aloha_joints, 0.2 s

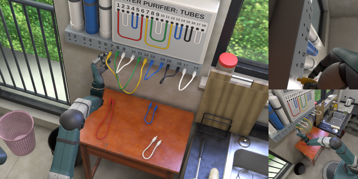R joints -10 40 95 -100 -61, 734 96 426, 77 -40 49, -10 69 72, 2, tips 15 35 124, 16 58 125, 7 45 63. Torso joints 513. Base. Camera -333 -455 1649, 59 22 -78, 40 -91 4
[-0.174, 0.694, 1.654, -1.749, -1.059, 0.02, 0.015, 0.035, 0.124, 0.016, 0.058, 0.125, 0.007, 0.045, 0.063, 0.513, 0.000, 0.000, 0.000]

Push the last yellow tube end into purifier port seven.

[-0.172, 0.718, 1.623, -1.768, -1.070, 0.00, 0.018, 0.058, 0.114, 0.021, 0.035, 0.114, 0.007, 0.045, 0.063, 0.513, 0.000, 0.000, 0.000]
